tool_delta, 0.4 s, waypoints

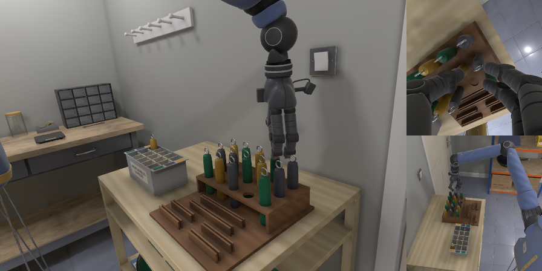R 169 227 603, 1 100 8, -1 8 -100, 29, tips 0 -27 177, 15 25 178, -15 25 178. Base. Camera 432, -3 28 96, 100 10 0

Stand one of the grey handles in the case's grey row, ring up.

R501506546500500502501t500500500i500501501m500500500 B500500500
